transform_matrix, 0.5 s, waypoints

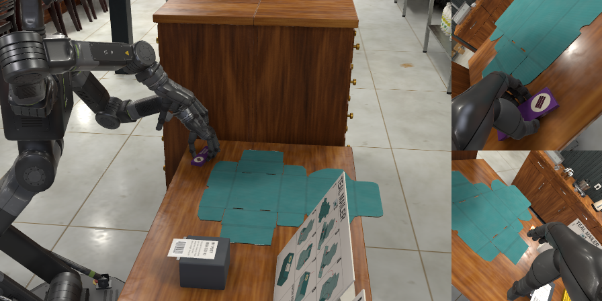R 410 -294 303, 0 0 -100, 100 0 0, 96, tips 15 -12 123, 21 106 124, 4 106 125, -13 107 122, -28 104 102. L 494 103 15, 0 1 -100, -88 47 1, 37, tips 15 -17 124, 21 -69 126, 4 -70 125, -13 -69 122, -28 -90 109. Base. Camera 357 -1772 929, 10 90 -43, 99 -12 0
right matrix: -0.001 1.000 -0.005 0.410 1.000 0.001 0.003 -0.294 0.003 -0.005 -1.000 0.303; gripper: 0.096; thumb: 0.015 -0.012 0.123; index: 0.021 0.106 0.124; middle: 0.004 0.106 0.125; ring: -0.013 0.107 0.122; little: -0.028 0.104 0.102
left matrix: -0.469 -0.883 -0.003 0.494 -0.883 0.469 0.005 0.103 -0.003 0.005 -1.000 0.015; gripper: 0.037; thumb: 0.015 -0.017 0.124; index: 0.021 -0.069 0.126; middle: 0.004 -0.070 0.125; ring: -0.013 -0.069 0.122; little: -0.028 -0.090 0.109
base: 0.000 0.000 0.000

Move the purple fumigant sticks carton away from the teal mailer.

right matrix: 0.000 1.000 -0.001 0.410 1.000 0.000 0.001 -0.293 0.001 -0.001 -1.000 0.303
left matrix: -0.461 -0.887 0.000 0.500 -0.887 0.461 -0.002 0.170 0.002 -0.001 -1.000 0.033; gripper: 0.020; thumb: 0.016 -0.033 0.122; index: 0.021 -0.060 0.123; middle: 0.004 -0.067 0.124; ring: -0.013 -0.066 0.121; little: -0.027 -0.090 0.109
